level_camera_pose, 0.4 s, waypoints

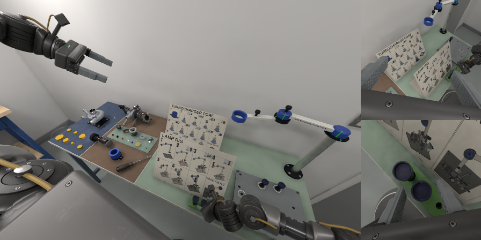R 119 751 211, -28 87 41, 83 0 56, 54. L -262 177 464, 80 55 22, 20 9 -98, 110. Base. Camera 822, 0 67 75, 100 0 0
R530688303472587541583500556054 L434544366580555522520509402110 B500500500

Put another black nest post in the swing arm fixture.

R529689304472587541583500556054
